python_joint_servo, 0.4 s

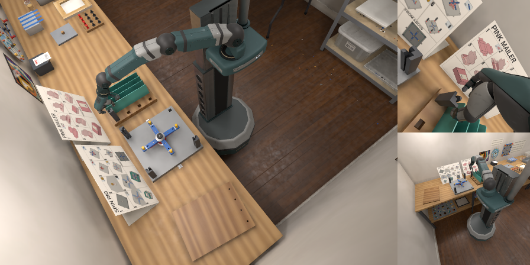R joints 106 71 40 41 -20, -146 -723 961, -16 19 -97, 0 -98 -19, 31, tips 15 15 124, 15 78 125, 6 43 74. Torso joints 722. Base. Camera 772 -633 2100, -38 19 -90, 58 81 -8
arm.servo_j([1.853, 1.241, 0.700, 0.724, -0.347])
arm.gripper.move(0.031)
arm.move_thumb(0.015, 0.015, 0.124)
arm.move_index(0.015, 0.078, 0.125)
arm.move_middle(0.006, 0.043, 0.074)
torso.move(0.722)
base.move(0.000, 0.000, 0.000)

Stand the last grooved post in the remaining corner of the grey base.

arm.servo_j([1.854, 1.283, 0.679, 0.701, -0.347])
arm.gripper.move(0.030)
